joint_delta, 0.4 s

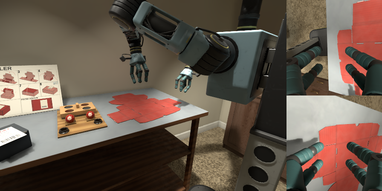R joints 116 62 -125 124 -69 51 141, 397 -137 134, 1 46 -89, 3 89 46, 40, tips 19 -26 131, 19 30 131, -19 30 131, -19 -30 131. L joints 127 38 -126 97 -52 90 34, 431 193 226, -28 3 -96, 94 -19 -28, 41, tips 19 27 132, 19 -30 132, -19 -30 132, -19 30 132. Torso joints 659. Base. Camera -147 684 385, 71 -64 -30, -66 -75 2

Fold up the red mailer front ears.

R329527521453492373384475t500512500i500486500m500486500r500514500 L404606509505505434757476t500487500i500513500m500513499r500486499 B500500500
